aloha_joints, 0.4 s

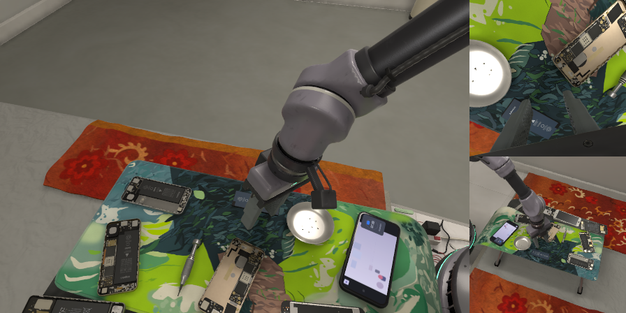R joints -47 96 44 -3 32 29, 448 465 465, 12 19 -98, -10 98 18, 46. Torso joints 11. Camera 232 648 941, 57 -34 -75, -51 -86 0
[-0.821, 1.682, 0.761, -0.048, 0.557, 0.513, 0.42, 0.011]

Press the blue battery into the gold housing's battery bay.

[-0.803, 1.652, 0.854, -0.084, 0.423, 0.291, 0.42, 0.011]
